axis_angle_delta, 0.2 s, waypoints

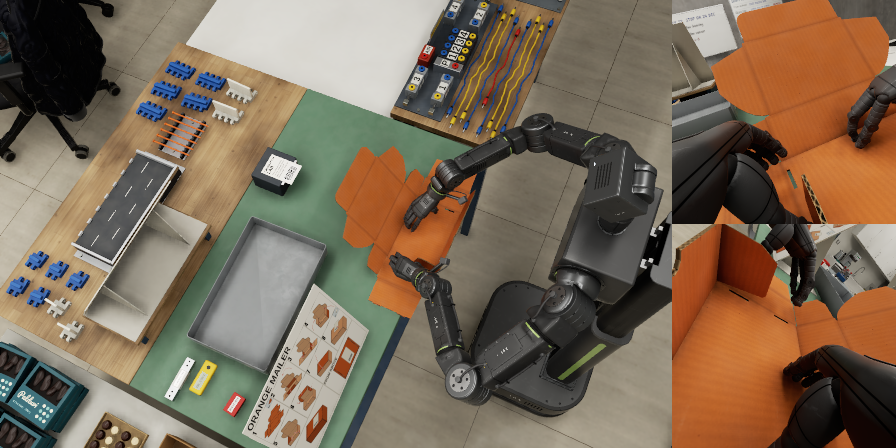R 517 -35 13, 2 2 -100, 47 88 3, 81, tips 13 -11 102, 18 88 105, 3 90 105, -11 90 102, -23 87 86. L 501 125 44, 13 -47 -87, -99 1 -15, 67, tips 12 1 104, 17 -79 106, 3 -79 106, -11 -79 102, -23 -77 91. Base. Camera 266 788 1853, 25 -34 -91, -90 -44 -8

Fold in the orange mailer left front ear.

right position: -0.2 0.0 -0.8; rotation: -0.34 0.93 0.15 1.0; gripper: 7.1; thumb: 0.2 0.4 0.0; index: 0.0 0.1 -0.1; middle: 0.2 -0.3 0.2; little: 0.0 0.1 0.0
left position: -0.6 -3.3 -0.5; rotation: -0.29 0.96 0.07 1.1; gripper: 6.5; thumb: 0.2 -0.2 0.0; index: 0.0 0.0 0.0; middle: 0.0 0.0 0.0; ring: 0.0 0.0 0.0; little: -0.1 -0.3 -0.1
base: 0.0 0.0 0.0
